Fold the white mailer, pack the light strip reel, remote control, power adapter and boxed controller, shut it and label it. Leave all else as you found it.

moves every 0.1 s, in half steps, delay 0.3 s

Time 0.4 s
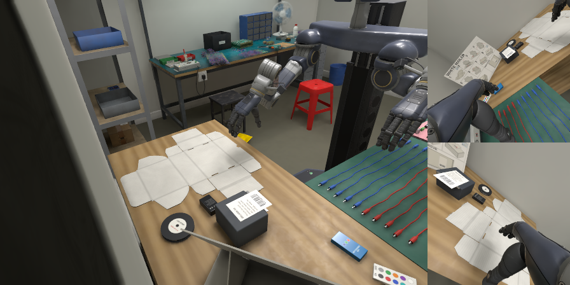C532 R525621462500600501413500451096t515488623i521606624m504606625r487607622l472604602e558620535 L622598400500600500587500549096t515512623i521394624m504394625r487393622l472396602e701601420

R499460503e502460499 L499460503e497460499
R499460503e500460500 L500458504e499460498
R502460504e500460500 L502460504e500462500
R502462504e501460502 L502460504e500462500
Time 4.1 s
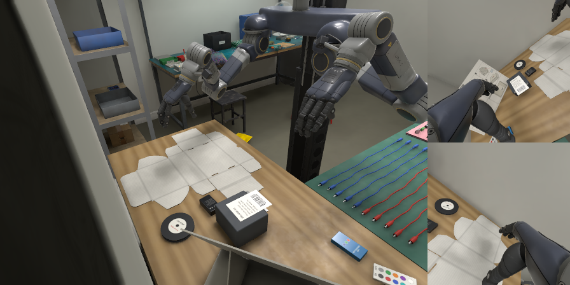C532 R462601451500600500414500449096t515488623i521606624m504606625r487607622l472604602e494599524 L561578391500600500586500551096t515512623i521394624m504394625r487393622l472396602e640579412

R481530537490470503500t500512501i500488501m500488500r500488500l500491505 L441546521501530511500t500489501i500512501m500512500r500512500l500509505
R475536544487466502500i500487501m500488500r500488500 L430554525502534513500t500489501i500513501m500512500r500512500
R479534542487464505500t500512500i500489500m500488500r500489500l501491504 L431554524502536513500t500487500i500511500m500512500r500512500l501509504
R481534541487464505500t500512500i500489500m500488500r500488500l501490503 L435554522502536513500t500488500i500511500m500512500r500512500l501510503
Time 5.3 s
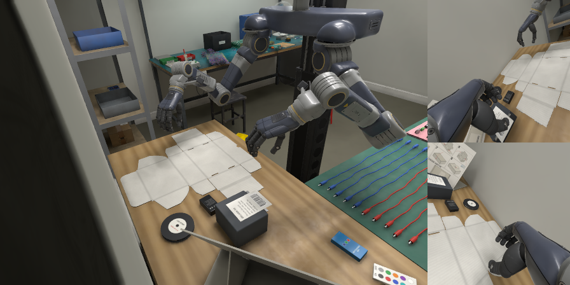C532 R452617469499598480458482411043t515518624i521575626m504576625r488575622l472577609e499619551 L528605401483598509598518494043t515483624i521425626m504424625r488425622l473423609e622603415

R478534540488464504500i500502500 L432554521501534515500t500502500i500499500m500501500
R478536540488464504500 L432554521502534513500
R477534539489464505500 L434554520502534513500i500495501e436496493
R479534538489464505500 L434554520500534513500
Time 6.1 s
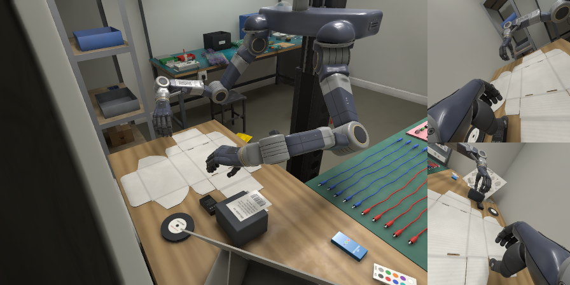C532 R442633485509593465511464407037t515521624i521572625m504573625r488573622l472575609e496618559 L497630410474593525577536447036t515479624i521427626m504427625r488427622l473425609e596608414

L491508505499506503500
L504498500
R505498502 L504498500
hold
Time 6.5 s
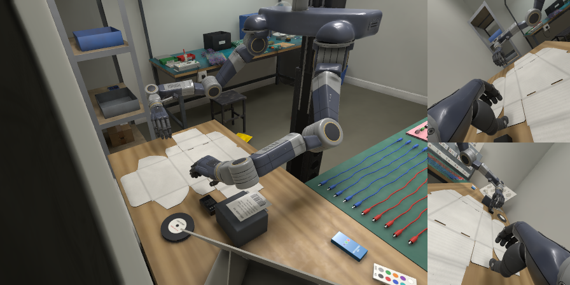C532 R438640491515590460532457416037t515521624i521572625m504573625r488573622l472575609e489611559 L484640414473591532560542432036t515479624i521428626m504427625r488427622l473425609e578604415

hold
hold
hold
L504496503
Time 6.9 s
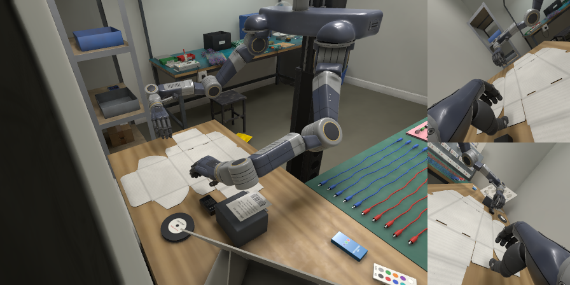C532 R438640492515591460533457416037t515521624i521572625m504573625r488573622l472575609e489611559 L485640414473591532559542432036t515479624i521428626m504427625r488427622l473425609e577604415

hold
hold
hold
Re493494508
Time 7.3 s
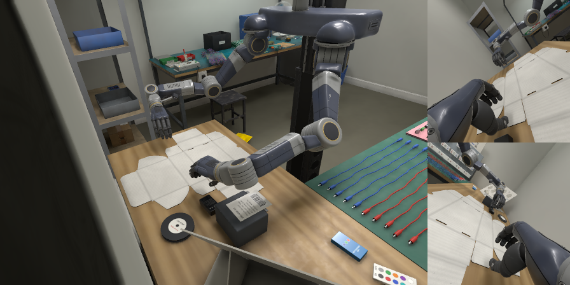C532 R438640492515591460533458415037t515521624i521572625m504573625r488573622l472575609e489611559 L484640414473591532559542432036t515479624i521428626m504427625r488427622l473425609e577604415

Re490488521
R502496504e487486527
Re487484527
Re487482527
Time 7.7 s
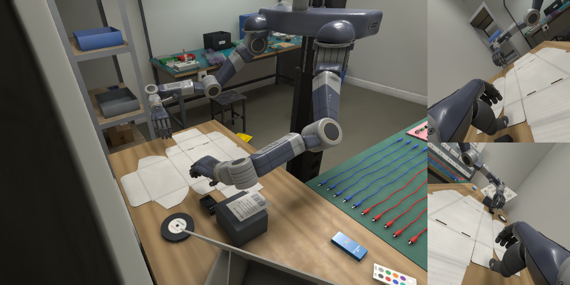C532 R438640491515591460533458415037t515521624i521573625m504573625r488573622l472575609e489610560 L484640414473591532560542432036t515479624i521428626m504427625r488427622l473425609e577604415

Re484478526
Re485478523
Re484476522
Re486474521
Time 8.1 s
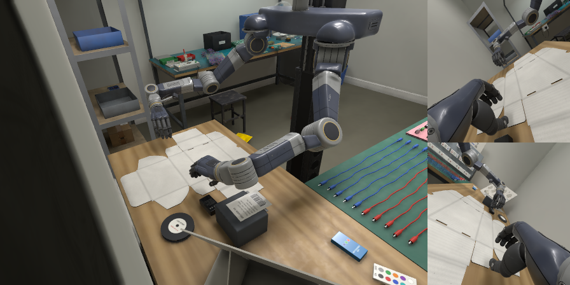C532 R438640492515591461533458415037t515521624i521573625m504573625r488573622l472575609e487607566 L484640414473591532559542432036t515479624i521428626m504427625r488427622l473425609e577604415

Re484472517
Re485472514
Re485470514
Re484468513
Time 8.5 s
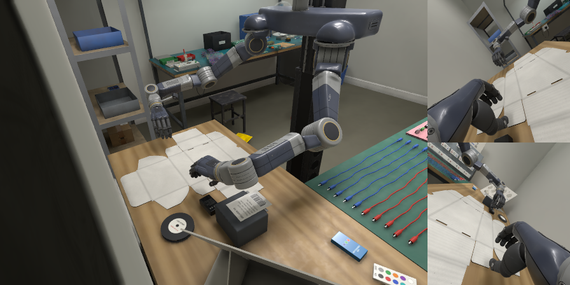C532 R438640492515591461532458415037t515521624i521573625m504573625r488573622l472575609e484603572 L484640414473591532559542432036t515479624i521428626m504427625r488427622l473425609e577604415

hold
Re493488499
hold
R503500501
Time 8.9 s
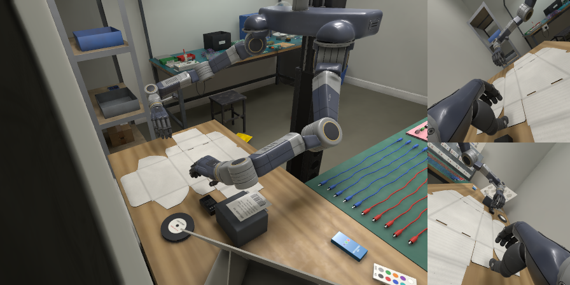C532 R438640492515591461533458415037t515521624i521573625m504573625r488573622l472575609e481596576 L484640414473591532559542432036t515479624i521428626m504427625r488427622l473425609e577604415

hold
hold
R503506501 L503506501
R504516500 L503518501
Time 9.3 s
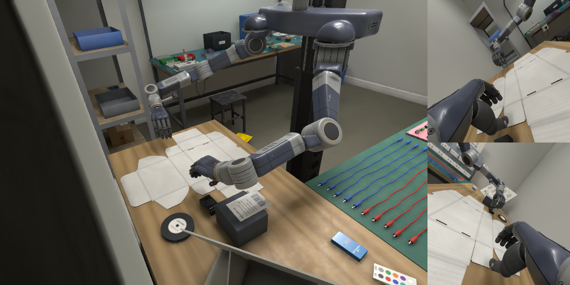C532 R438640492515591460532458415037t515521624i521573625m504573625r488573622l472575609e480595577 L484640414473591532559542432036t515479624i521428626m504427625r488427622l472425609e577604415

R504524498 L501526502
R504526498 L501528502
R504526498 L503528501
R504526498 L503526501498500501500
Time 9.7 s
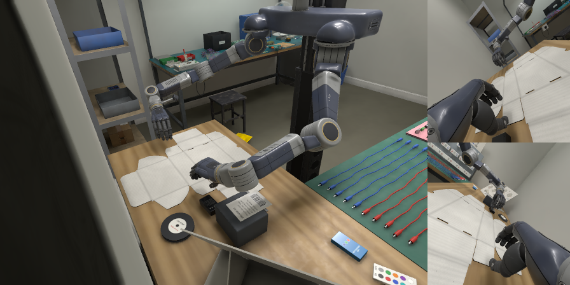C532 R438643492515591460532458415037t515521624i521573625m504573625r488573622l472575609e480596576 L484642414473591532559542432036t515479624i521428626m504427625r488427622l473425609e577604416

R504526500 L503526501
R504526500 L502526499
R502518499 L502518499
L503510501
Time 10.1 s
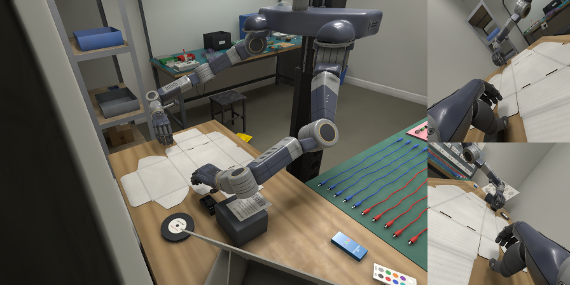C532 R439649491515591460532458416037t515521624i521573625m504573625r488573622l472575609e481598574 L484649414472591532559542431036t515479624i521428626m504427625r488427622l472425609e576605417

R502508499 Lt499502501
Rt500497501 Lt499503501
Rt500496501 Lt499504502
R503506496 L498508505t499505502
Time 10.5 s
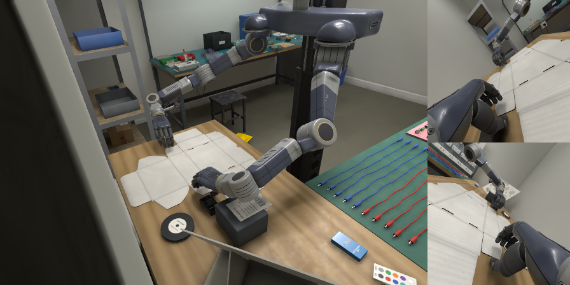C532 R439651491515591460533458415035t515524624i521573625m504573625r488573622l472575609e481599572 L485651414472591531559542431033t515476623i521428626m504427625r488427622l473425609e575605418

R506506495t500495501 L497508508t499506501
R508506489t500495501 L494508514t499506501
R511508483 L492510520t499506501
R516508478t500496501 L489510523e497504504
R516508478 L490510525
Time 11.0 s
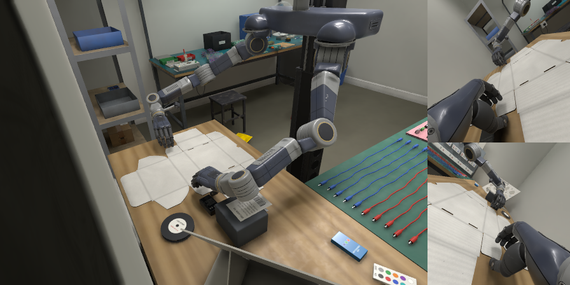C532 R439651491515591461533458415036t515522624i521573625m504573625r488573622l472575609e481599571 L484651414472591531559542431035t515478624i521428626m504427625r488427622l473425609e574605418

R512506485 L492508520
R509502491e500498500 L496506513
R506498495499500498500t501500500 L497500508t501500500
R505490497 L501492506
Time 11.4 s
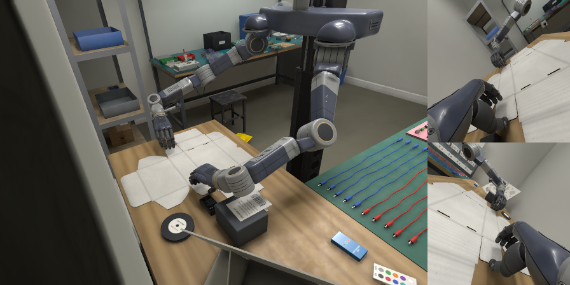C532 R441650487514591461533458415039t514519625i521573625m504573625r488573622l472575609e482599571 L482650418472591531560541431039t514481625i521428626m504427625r488427622l473425609e575606418

R508474494t502503500 L498476510t502497499
R511458490 L497458515t502496499
R516448483497500499500t502506499 L494450523502500504500t502493499
R520448474495500498500t502509499 L487450531505500504500t502490499
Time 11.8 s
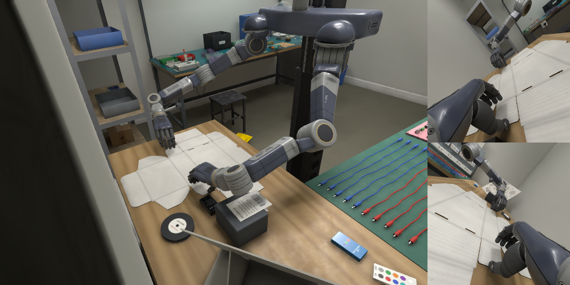C532 R441649486515591461532458415042t514516625i521573625m504573625r488573622l472575609e481599572 L481649418473591531560541431042t514484625i521428626m504427625r488427622l473425609e575606418

R527456464492500497500t503512499e495494496 L480456540507500505500t503487499
R531468455488500495500t503514499e499502489 L474466549511502508500t504484499
R527484461488498495500t504516498e502510486 L477484543511502508500t504482498
R517504476t504516498 L487506527t504483498
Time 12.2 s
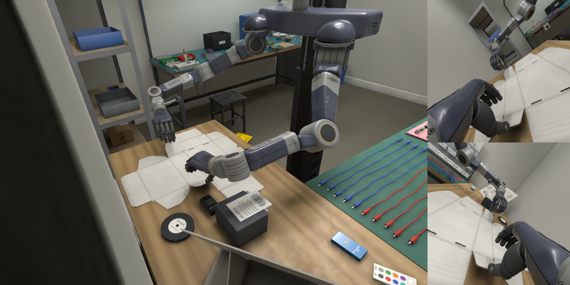C532 R444638482515590459532456416046t514512625i521573625m504573625r488573622l472575609e481597574 L479638423471590532559543432047t513489625i521428626m504427625r488427622l473425609e576606418

R494512510499500498500 L508512489502500499500t503494499e504498495
R474508549507500501500t501499501 L532508452495500496500t501502501e511484483
R466518565509500504500t500495502 L541518439493500495500t500506502e510484484
R470534556506500504500t499493501 L535534446493500495500t499508502e503488492
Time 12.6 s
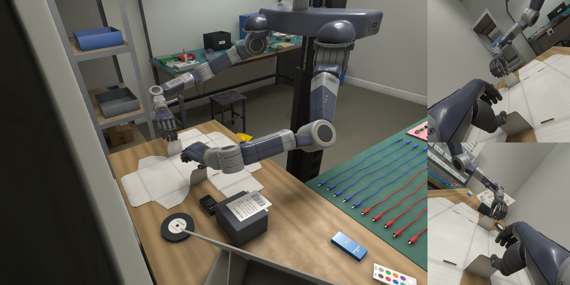C532 R447635476517588455532452418027t517531622i521573625m504573625r488573622l472575609e480597573 L476635429468588536557548433025t517468622i521428626m504427625r488427622l473425609e575607419

R482554539505500502500t498493501 L524554463t498508501e494496501
R490570521 L513570482t498506501e485504510
R497556508 L506556495499500498500
R501524502t499498500 L502524499
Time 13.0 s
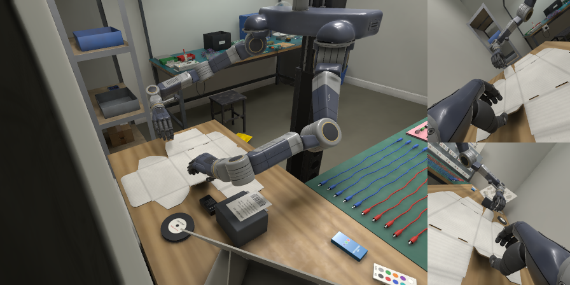C532 R440641488515590460532457416032t517526624i521573625m504573625r488573622l472575609e480596576 L483641417472590532559543431032t517474624i521428626m504427625r488427622l473425609e577604416

L503502501
hold
hold
R501498502
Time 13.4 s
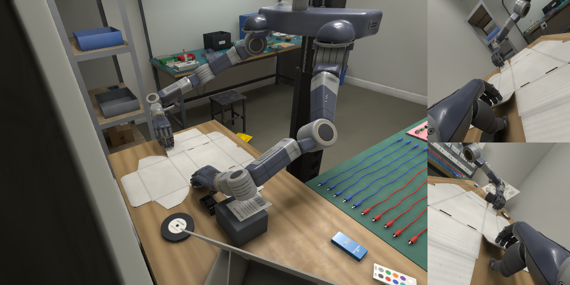C532 R439650490515591460532458415036t515522624i521573625m504573625r488573622l472575609e481598572 L484651415472591532559542431036t515479624i521428626m504427625r488427622l473425609e575605418

R502498499 L499498503
R510498488 L496498513
R517498480 L491498522
R519498477 L491498527
R519492477 L490494528
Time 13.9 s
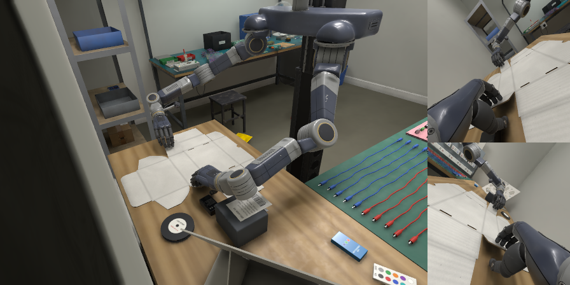C532 R439650490515591461532458415037t515521624i521573625m504573625r488573622l472575609e481598572 L484650415473591532559542431036t515479625i521428626m504427625r488427622l473425609e575605418

R519472475497500499500 L487472527501498502500
R520452474495500498500 L486452530505498504500
R522450469489500497500e496494502 L482450536508500507500
R527460461487500496500 L479458542512500510500
